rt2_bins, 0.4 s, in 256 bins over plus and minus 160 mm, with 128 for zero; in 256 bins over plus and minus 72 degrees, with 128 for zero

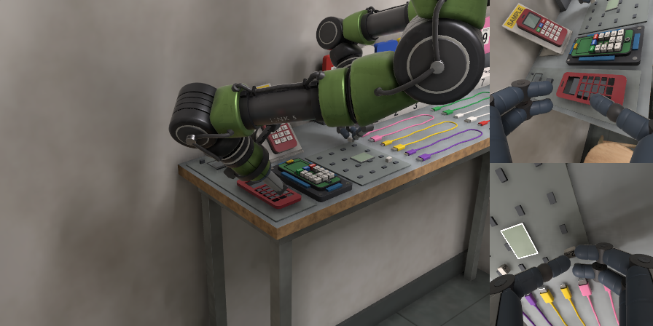R 471 -112 19, -5 1 -100, 97 -25 -5, 3, tips 0 -10 129, 12 12 131, -12 8 130. L 397 221 84, 55 -66 -52, -80 -24 -54, 40, tips 0 29 130, 12 -28 131, -12 -28 131. Base. Camera -349 811 534, 72 -54 -42, -61 -79 -3

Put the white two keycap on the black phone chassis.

0 128 128 130 128 128 128 255 128 128 128 128 128 128 128 128 128 128 128 128 128 128 128 174 128 128 128 128 128 128 128 128 128 128 128 128
